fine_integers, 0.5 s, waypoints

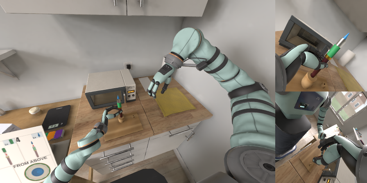R 348 -195 426, 0 0 -100, -21 98 0, 33, tips 13 16 104, 20 62 105, 5 62 105. L 447 -35 256, 26 -96 -10, -97 -26 -3, 10, tips 13 -26 106, 18 -49 103, 4 -48 101. Base. Camera 114 -27 674, 71 -24 -66, -30 -95 2
34848,-19513,42605,-3389,31230,-18,3311,1287,1638,10439,1992,6207,10544,506,6212,10519,44699,-3523,25572,14710,-11646,13685,1002,1264,-2632,10605,1797,-4948,10342,401,-4840,10133,0,0,0

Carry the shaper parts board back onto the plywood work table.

34901,-19559,42582,-3307,31247,-148,3265,1329,1590,10439,1991,6164,10533,504,6218,10516,44709,-3523,23791,14732,-11644,13659,0,1369,-4604,9940,1754,-4085,10062,391,-4093,9761,48,-69,0
